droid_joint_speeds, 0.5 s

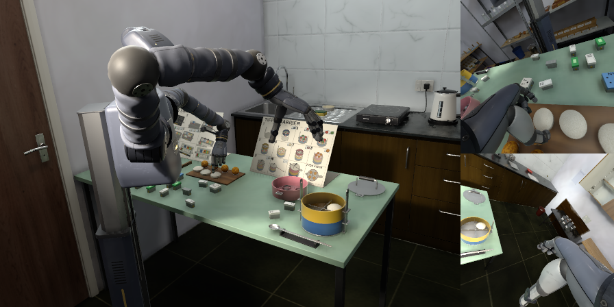R joints -6 130 26 121 105 -56 50, 463 -270 464, 0 0 -100, 100 0 0, 96, tips 15 -12 123, 21 106 124, 4 106 125, -13 107 122, -28 104 102. L joints 56 85 -100 64 133 -83 -134, 247 590 61, -17 3 -98, 17 99 0, 44, tips 15 -6 124, 15 -87 125, 6 -43 74, -10 -40 66, -21 -39 60. Torso joints 769. Base. Camera 246 -1203 764, 5 94 -33, 100 -7 -7

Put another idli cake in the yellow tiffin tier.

[0.00, 0.00, 0.00, 0.00, 0.00, 0.00, 0.00, 0.00, 0.000, 0.000, 0.000, 0.000, 0.000, 0.000, 0.000, 0.000, 0.000, 0.000, 0.000, 0.000, 0.000, 0.000, 0.000, -0.12, -0.12, -0.03, -0.14, 0.09, 0.08, -0.10, 0.71, 0.000, -0.026, 0.000, 0.000, 0.026, 0.000, 0.000, 0.000, 0.000, 0.000, 0.000, 0.000, 0.000, 0.000, 0.000, 0.000, 0.000, 0.000, 0.000]
